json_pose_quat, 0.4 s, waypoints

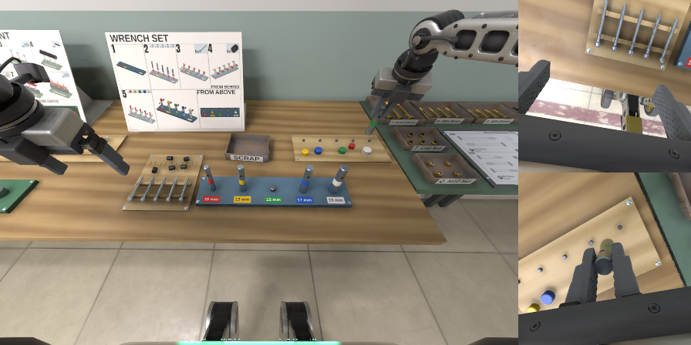R 601 -349 125, 25 -7 -96, -28 -96 0, 16. L 348 314 168, 17 0 -99, -1 -100 0, 110. Base. Head 0 50. Camera 117 0 429, 64 0 -77, 0 -100 0
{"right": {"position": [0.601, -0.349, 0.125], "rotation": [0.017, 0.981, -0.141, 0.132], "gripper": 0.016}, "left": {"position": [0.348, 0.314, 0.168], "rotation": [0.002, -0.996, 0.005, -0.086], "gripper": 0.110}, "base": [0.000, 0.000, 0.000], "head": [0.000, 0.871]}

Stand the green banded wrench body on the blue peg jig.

{"right": {"position": [0.539, -0.221, 0.132], "rotation": [0.017, 0.981, -0.141, 0.130], "gripper": 0.000}}
